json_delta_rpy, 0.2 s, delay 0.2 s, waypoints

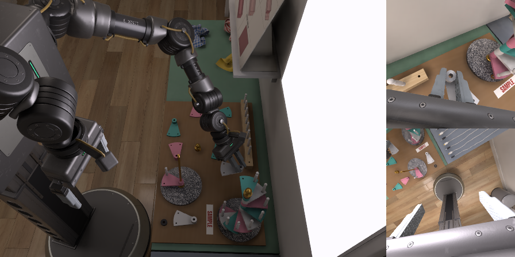R 369 -117 575, 0 0 -100, 0 -100 0, 110. L 650 248 102, 61 -28 -74, -43 -90 0, 18. Base. Camera 651 -323 1140, -17 54 -82, 96 29 -1

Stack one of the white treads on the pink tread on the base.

{"right": {"position": {"x": -0.3, "y": -0.3, "z": 0.0}, "rotation": {"roll": 0.0, "pitch": -0.1, "yaw": 0.0}}, "left": {"position": {"x": -59.1, "y": -5.9, "z": 53.7}, "rotation": {"roll": -0.5, "pitch": 0.3, "yaw": -29.9}, "grip": 0.00}, "base": {"forward": -0.5, "left": 0.0, "turn_left": 0.0}}
